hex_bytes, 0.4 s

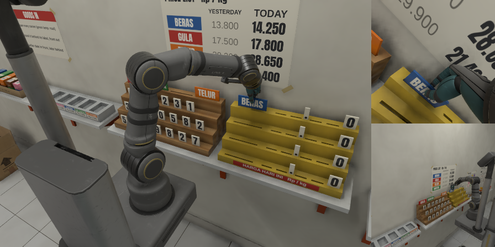R 203 518 858, 3 100 8, 54 -8 84, 0, tips 13 30 104, 14 45 106, 5 37 60. Base. Camera 1585, -5 57 82, 100 9 0

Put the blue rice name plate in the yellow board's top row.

800800800800800800F537FE7BF8007F383D80080080180C800800800
